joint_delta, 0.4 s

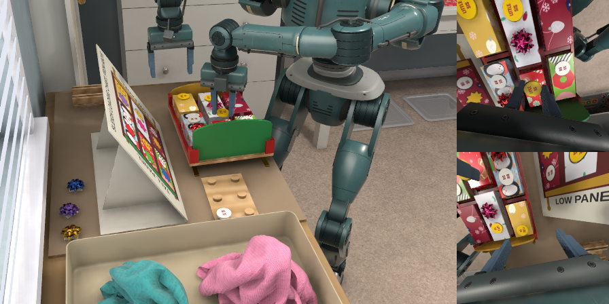R joints 98 84 -95 128 -87 91 -1, 329 -337 181, 0 1 -100, 71 -71 -1, 90. L joints 92 -13 -98 78 -86 82 108, 363 -155 129, 0 0 -100, -30 95 0, 33. Torso joints 358. Base. Camera 1417 414 817, -73 -38 -56, -48 87 4

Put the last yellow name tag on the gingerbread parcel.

L485500485500488485502496 B500500500
